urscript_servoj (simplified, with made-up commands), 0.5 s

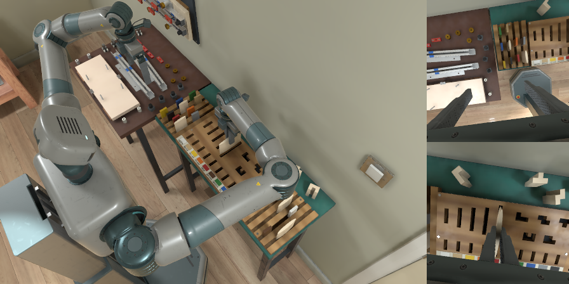R joints 88 13 -90 96 -92 89 -97, 573 28 77, 0 1 -100, -1 -100 -1, 10. L joints 112 75 -84 125 -69 109 -127, 418 412 272, 0 0 -100, 0 -100 0, 128. Torso joints 722. Base. Camera 144 -550 1200, 28 46 -84, 80 -60 -6
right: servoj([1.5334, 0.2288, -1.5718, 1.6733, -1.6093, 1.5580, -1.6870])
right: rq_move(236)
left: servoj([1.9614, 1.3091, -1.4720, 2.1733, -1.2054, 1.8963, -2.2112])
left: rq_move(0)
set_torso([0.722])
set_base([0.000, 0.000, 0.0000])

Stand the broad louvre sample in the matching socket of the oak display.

right: servoj([1.5233, 0.2292, -1.5785, 1.6709, -1.6203, 1.5497, -1.6897])
right: rq_move(255)
